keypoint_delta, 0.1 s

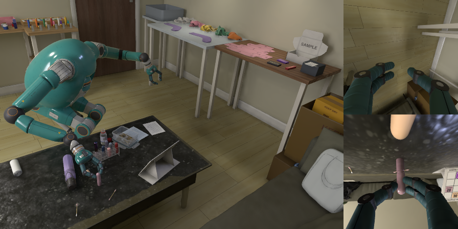R -322 962 973, 68 50 -54, 63 -2 78, 12, tips 0 -14 145, 12 12 146, -12 16 146. L -57 864 1964, 49 86 12, 74 -48 46, 27, tips 0 23 145, 12 -21 146, -12 -21 146. Base. Camera 1438, 3 51 86, 100 -6 0

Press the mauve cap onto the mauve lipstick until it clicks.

R499500500508500509493500491t500501500i500499500m500498500 L500500500503498502497502498t500501499i500500500m500500500 B500500500
